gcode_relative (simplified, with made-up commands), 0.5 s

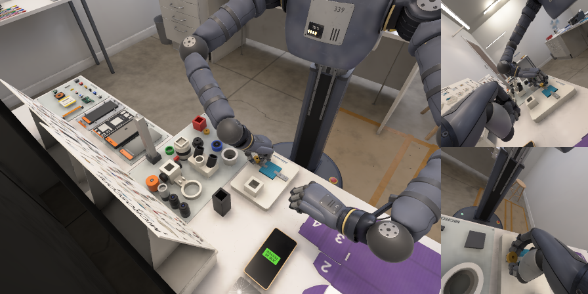R 436 -33 40, 0 0 -100, -86 50 0, 17, tips 10 30 122, 23 62 124, 6 61 122, -10 40 64, -21 39 57. L 571 166 147, -11 -49 -87, 18 85 -50, 0, tips 21 -44 80, 18 -47 124, 6 -44 74, -10 -40 66, -22 -39 60. Base. Camera 942 230 754, -50 -42 -75, -59 80 -5

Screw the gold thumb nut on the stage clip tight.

T1 G91 G1 X0.4 Y-0.6 Z0.2 A0.0 B0.0 C0.0 S1.6
T1 M100 (thumb) 3.8 25.5 -10.8
T1 M100 (index) -1.4 -11.5 -4.6
T1 M100 (middle) -0.4 -12.4 -5.9
T1 M100 (ring) 0.1 0.0 -2.0
T1 M100 (little) 0.5 1.1 -1.8
T2 G91 G1 X0.0 Y-0.2 Z0.4
M100 (base) -0.3 0.0 -0.1
